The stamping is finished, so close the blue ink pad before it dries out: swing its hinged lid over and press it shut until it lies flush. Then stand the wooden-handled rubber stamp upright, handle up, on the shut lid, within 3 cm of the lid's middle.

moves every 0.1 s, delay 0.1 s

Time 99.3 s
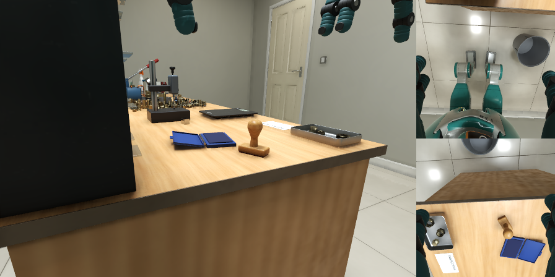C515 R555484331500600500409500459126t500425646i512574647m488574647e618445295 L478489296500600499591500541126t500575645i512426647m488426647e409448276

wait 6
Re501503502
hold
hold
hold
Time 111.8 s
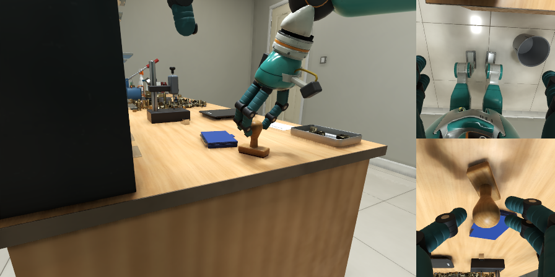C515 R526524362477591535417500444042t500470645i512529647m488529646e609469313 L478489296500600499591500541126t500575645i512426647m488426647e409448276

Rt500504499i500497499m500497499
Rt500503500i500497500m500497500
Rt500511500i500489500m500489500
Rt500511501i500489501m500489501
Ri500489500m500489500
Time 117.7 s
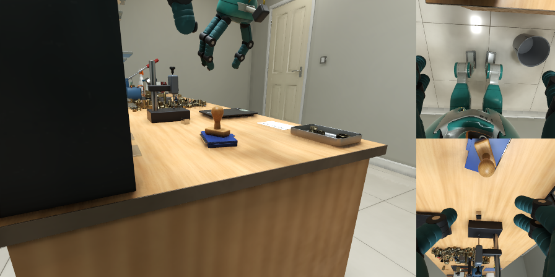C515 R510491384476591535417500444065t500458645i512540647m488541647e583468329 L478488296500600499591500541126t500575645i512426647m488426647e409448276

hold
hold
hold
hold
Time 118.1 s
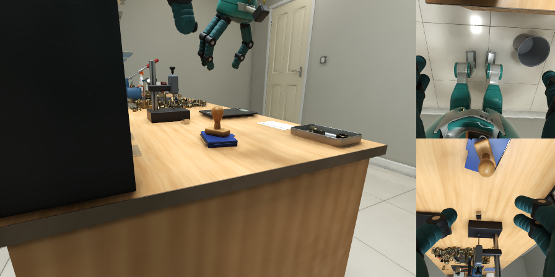C515 R510491384476591535417500444065t500458645i512540647m488541647e583468329 L478488296500600499591500541126t500575645i512426647m488426647e409448276

hold
hold
hold
hold
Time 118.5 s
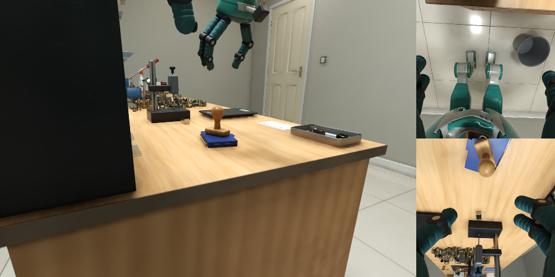C515 R510491384476591535417500444065t500458645i512540647m488541647e583468329 L478488296500600499591500541126t500575645i512426647m488426647e409448276

done
